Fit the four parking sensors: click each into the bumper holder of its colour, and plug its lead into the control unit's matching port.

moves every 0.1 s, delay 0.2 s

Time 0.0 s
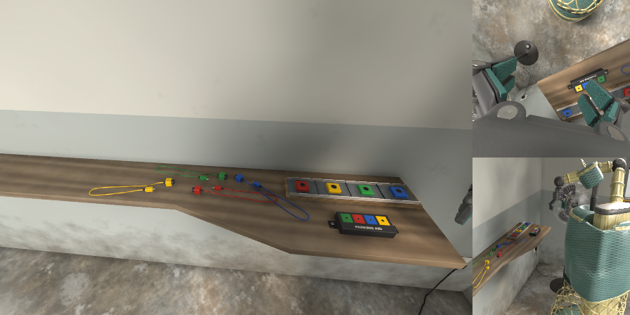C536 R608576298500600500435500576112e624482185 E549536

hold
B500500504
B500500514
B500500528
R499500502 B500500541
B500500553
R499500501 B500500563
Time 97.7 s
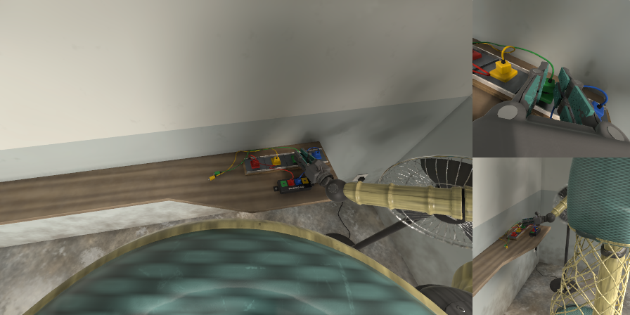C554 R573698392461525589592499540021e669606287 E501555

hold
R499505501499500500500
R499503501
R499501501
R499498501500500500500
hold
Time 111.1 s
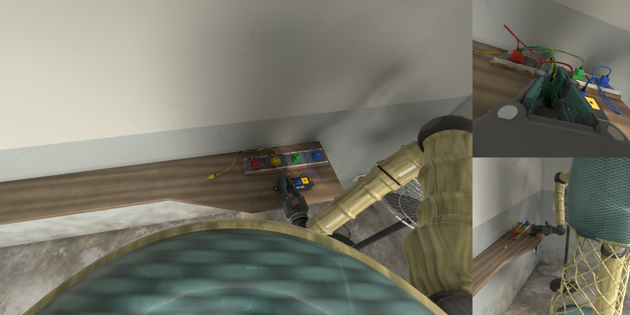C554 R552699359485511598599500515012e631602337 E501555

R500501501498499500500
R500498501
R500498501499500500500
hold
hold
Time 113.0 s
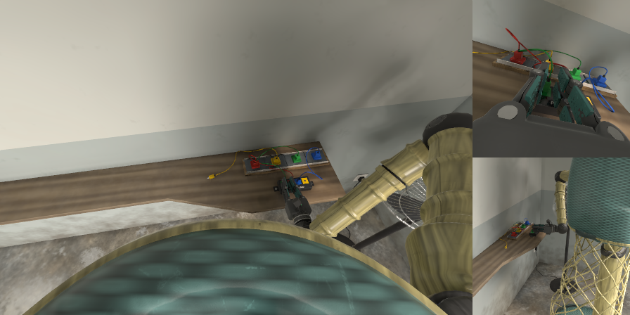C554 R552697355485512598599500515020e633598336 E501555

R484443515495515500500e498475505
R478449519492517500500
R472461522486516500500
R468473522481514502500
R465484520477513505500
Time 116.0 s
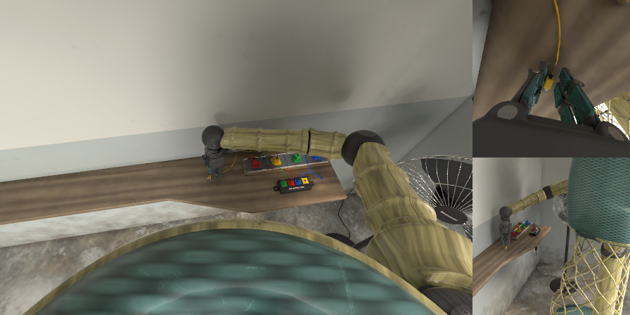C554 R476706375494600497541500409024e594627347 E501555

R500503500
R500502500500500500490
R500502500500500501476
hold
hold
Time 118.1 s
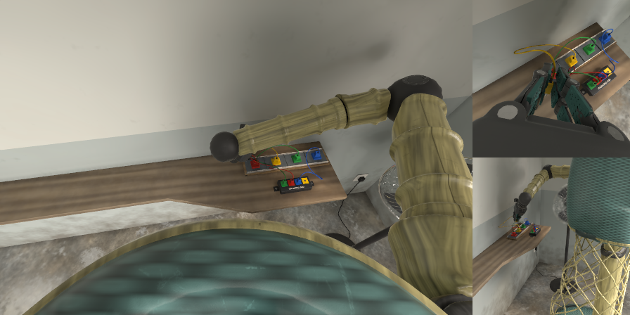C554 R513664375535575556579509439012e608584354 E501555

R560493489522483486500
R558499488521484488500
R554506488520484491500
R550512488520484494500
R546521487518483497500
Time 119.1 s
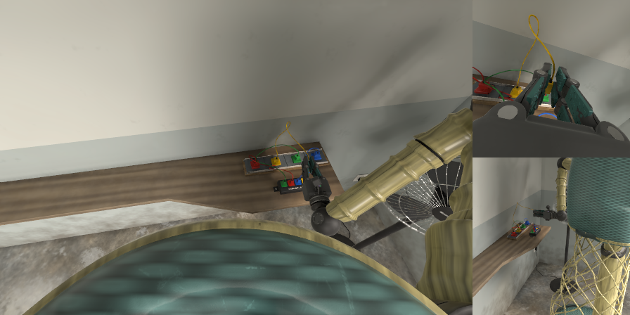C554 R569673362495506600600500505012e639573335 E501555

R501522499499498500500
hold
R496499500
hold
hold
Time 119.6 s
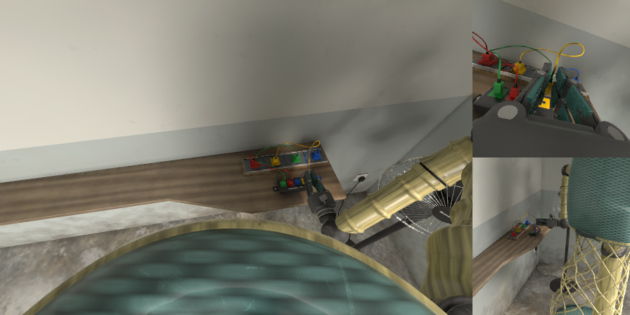C554 R573690359485507599599500515012e645586326 E501555

R501501501
R499501502
R498500501
hold
R500500500
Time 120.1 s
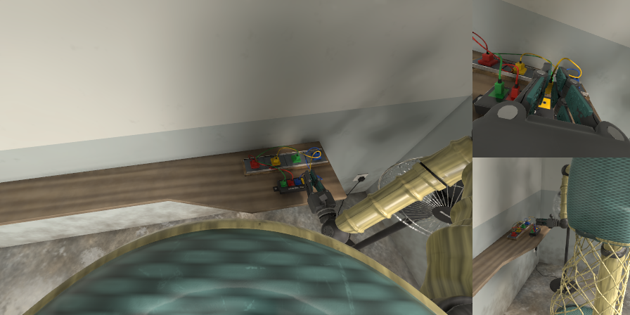C554 R574690359485507599599500515012e646586326 E501555

hold
hold
R499499500
hold
R500503500
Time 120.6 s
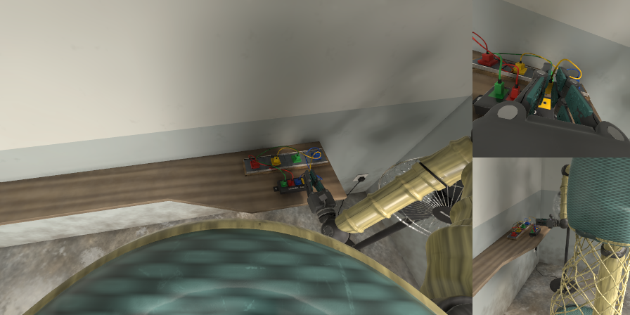C554 R574690360485507599599500515012e646586326 E501555

R502511499
R503515500
R502512501
R500507503
R499505504
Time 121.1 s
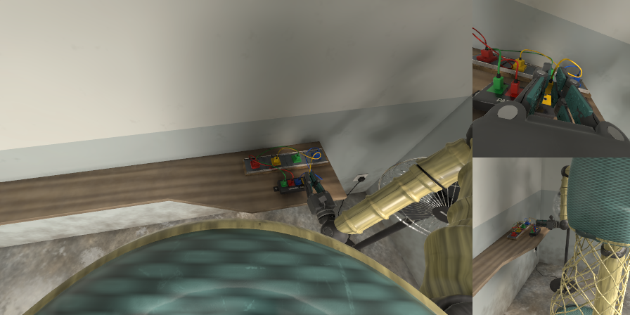C554 R575694360485507599599500515012e646589327 E501555

R499504503
R500505501
R500505499
hold
hold
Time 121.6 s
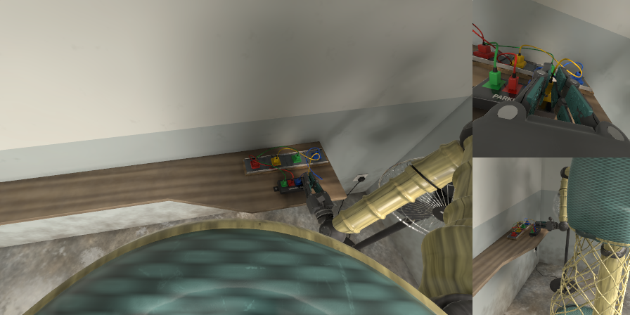C554 R575697361485507599599500515012e644591328 E501555

hold
R499501500499500500500
R499502500
R500504500498500500500
R500506500
R500507500
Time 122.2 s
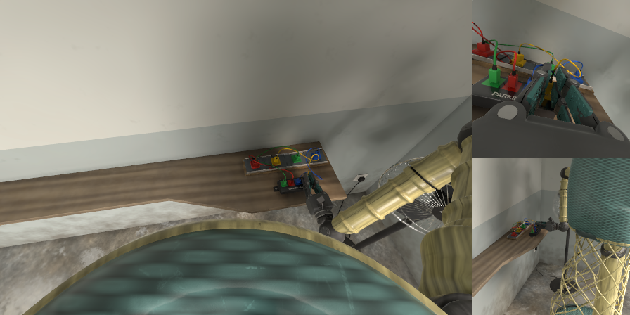C554 R575698361485507599599500515012e644592328 E501555

R499507499
hold
hold
R500504500
R500502500498499500500
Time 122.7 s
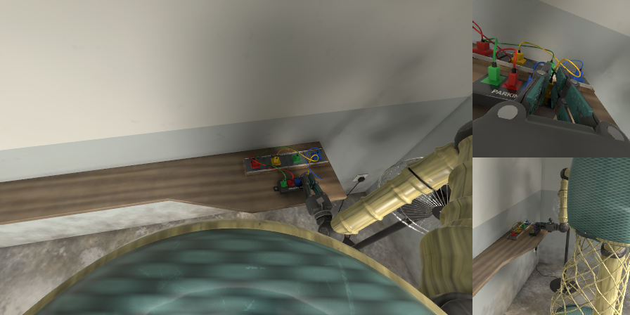C554 R575699362486506599599500514012e644594328 E501555

R500500500
R499498500
R499498500500500499500
hold
hold
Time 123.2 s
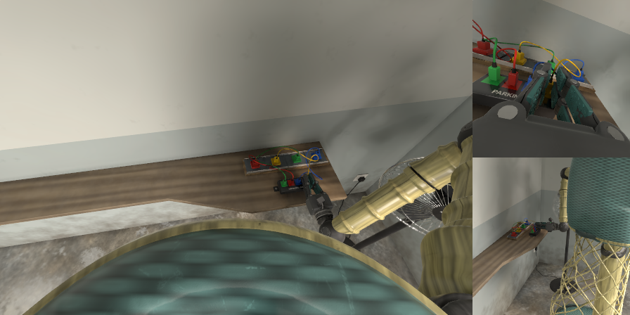C554 R575699361485508599599500515012e644592327 E501555

R499499499
R499500499501500500510
R500501499501500501508
hold
R500500500
hold
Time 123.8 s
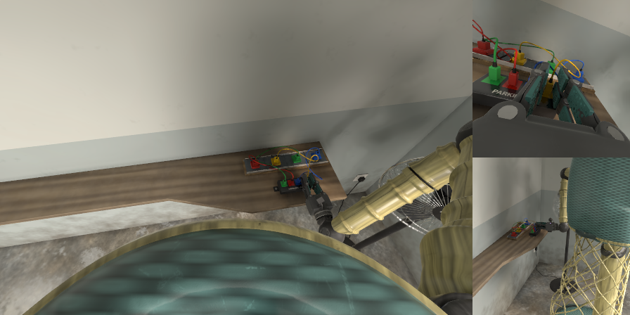C554 R575699361485507599599500515022e644593328 E501555

R499500500
hold
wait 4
R499499498
hold
hold
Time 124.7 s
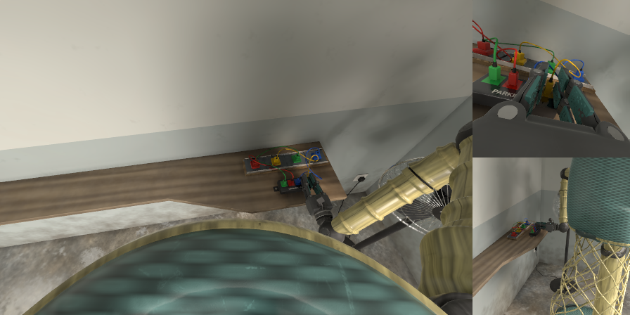C554 R575699361485507599599500515020e644593328 E501555

hold
R501496493
R502492486
R503486481
R503480480499499499500e509484494
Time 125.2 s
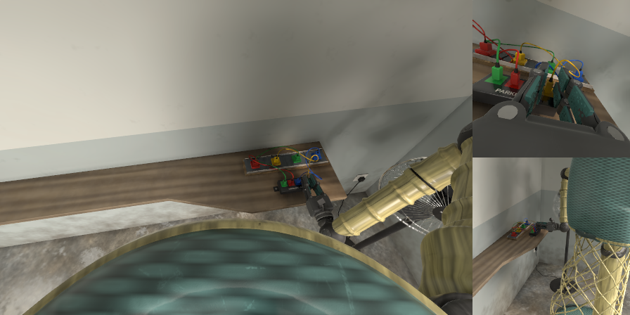C554 R575698358485507599599500515020e645593327 E501555

R504476476494496498500
R505476473488493496540e526453478
R504476472485492495540e536451462
R502477474484493494540
R495479485485492494540e529455457
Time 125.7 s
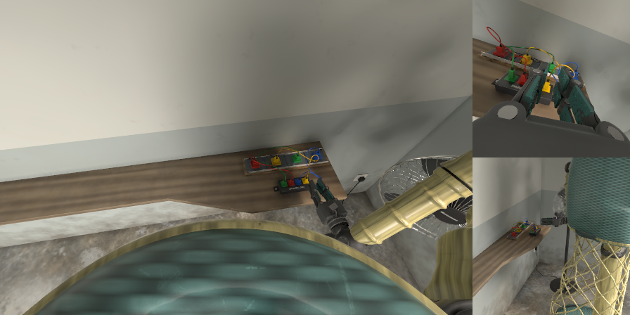C554 R578687346479520596598499522028e652580320 E501555

R485482500485490496540e526460456
R482482506487490498538e514462471
R485482509491492499500e499466492
R488485511495495499500
R494492507
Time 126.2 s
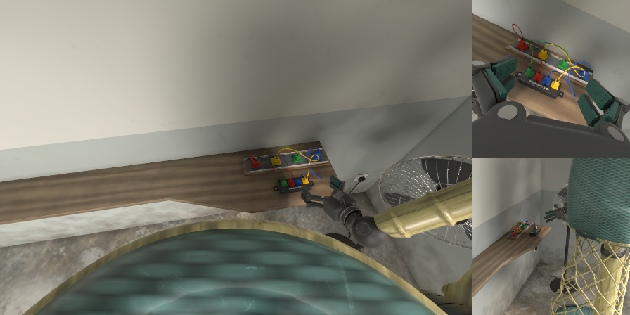C554 R572676343467544583593499537112e665557302 E501555

hold
hold
hold
hold
hold
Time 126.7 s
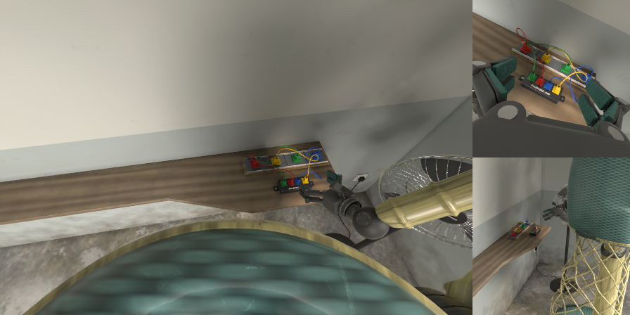C554 R570673345465547581592500540112e663550302 E501555

R499500500
hold
hold
hold
hold
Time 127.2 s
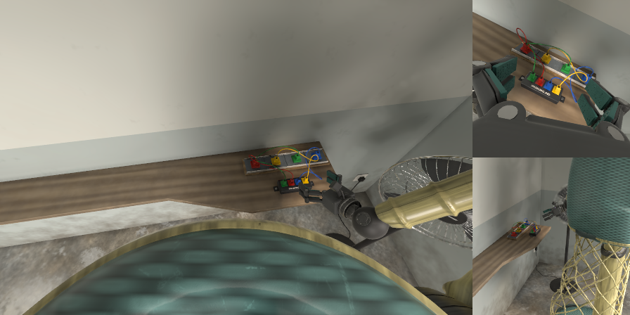C554 R570673345465547581592500540112e663550302 E501555

hold
hold
hold
hold
hold
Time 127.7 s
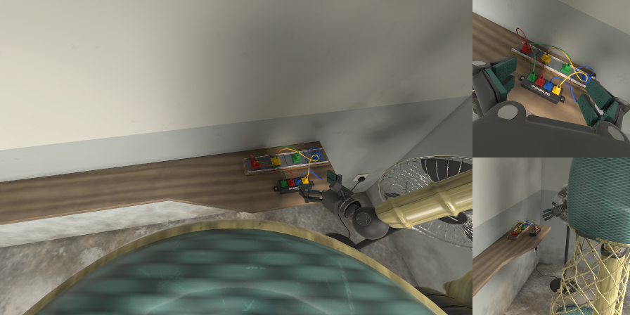C554 R570673345465547581592500540112e663550302 E501555

hold
hold
hold
hold
hold
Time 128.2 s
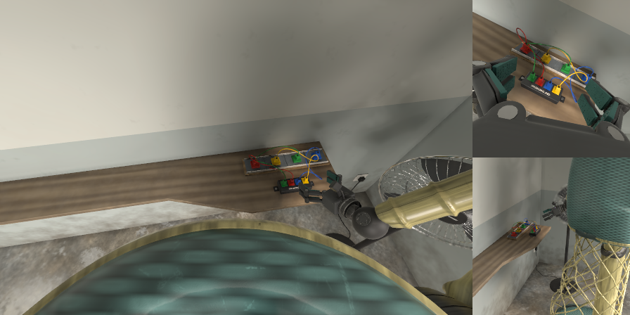C554 R570674345465547581592500540112e663550302 E501555

done
